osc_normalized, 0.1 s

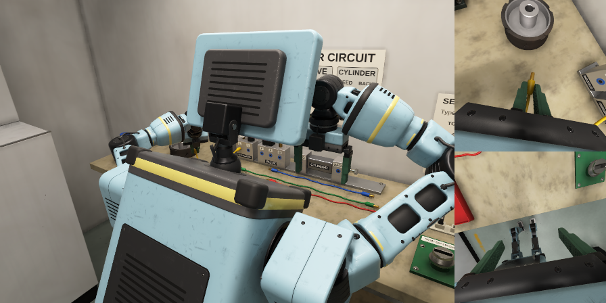R 339 -136 266, 0 0 -100, 0 -100 0, 110. L 582 563 88, 30 40 -87, 79 -61 -1, 14. Base. Camera -347 -403 647, 71 59 -40, 61 -79 -7

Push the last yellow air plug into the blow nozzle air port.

[0.000, 0.000, 0.000, 0.000, 0.000, 0.000, -1.00, 0.088, -0.057, 0.020, 0.005, 0.006, -0.217, 1.00, 0.000, 0.000, 0.000]
